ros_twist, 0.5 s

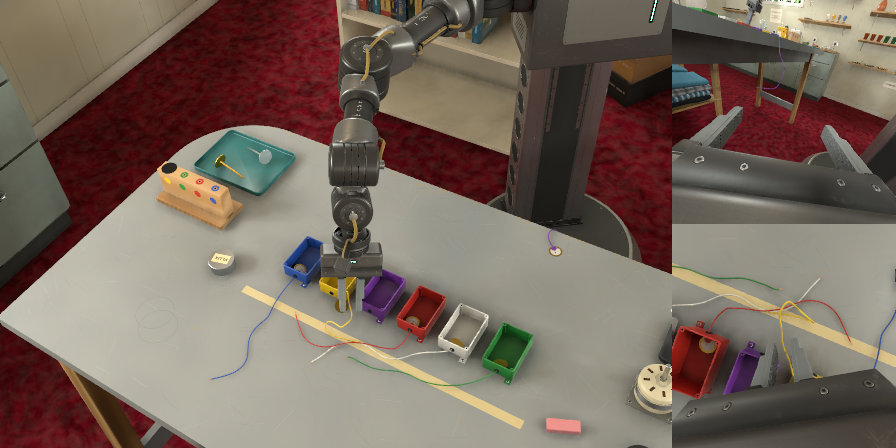R 641 -620 896, 33 -10 -94, -4 -99 9, 19. L 473 137 745, -14 -98 -13, -99 14 -3, 110. Camera 1514 -609 2062, -68 -2 -73, 7 99 -8

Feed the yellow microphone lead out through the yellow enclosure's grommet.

right_twist: {linear: {x: 0.013, y: -0.002, z: -0.035}, angular: {x: -0.01, y: -0.01, z: 0.02}}
right_gripper: {position: 0.000}
left_twist: {linear: {x: 0.000, y: 0.000, z: 0.000}, angular: {x: 0.00, y: 0.00, z: 0.00}}
left_gripper: {position: 0.110}
